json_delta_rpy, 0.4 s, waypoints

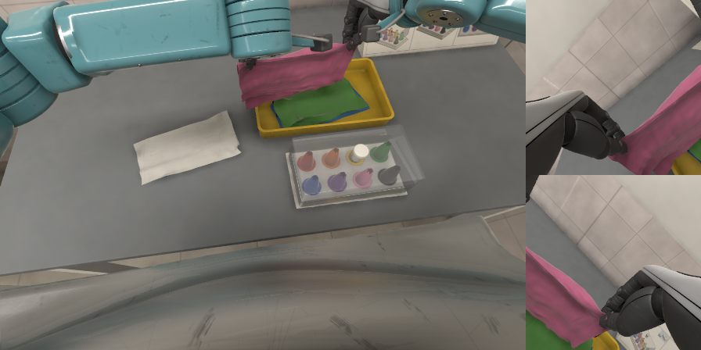R 529 -245 204, 19 2 -98, 98 10 20, 0, tips 16 39 125, 21 50 125, 4 47 125. L 509 -41 205, 20 3 -98, -97 -11 -20, 0, tips 15 -38 126, 20 -52 126, 4 -49 125. Base. Head -9 66. Camera 118 -10 546, 40 -6 -91, -15 -99 0

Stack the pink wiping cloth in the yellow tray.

{"right": {"position": {"x": 0.0, "y": 0.6, "z": 0.3}, "rotation": {"roll": -0.1, "pitch": 0.0, "yaw": 0.0}, "thumb": {"thumb_x": 3.9, "thumb_y": 32.7, "thumb_z": -15.7}, "index": {"index_x": -1.8, "index_y": -21.0, "index_z": -10.7}, "middle": {"middle_x": 1.0, "middle_y": -10.2, "middle_z": -6.0}}, "left": {"position": {"x": 0.1, "y": 1.7, "z": 0.1}, "thumb": {"thumb_x": 4.1, "thumb_y": -36.7, "thumb_z": -18.0}, "index": {"index_x": -0.9, "index_y": 21.0, "index_z": -10.5}, "middle": {"middle_x": 0.5, "middle_y": 11.4, "middle_z": -6.1}}, "base": {"forward": 0.0, "left": -75.8, "turn_left": 0.0}}
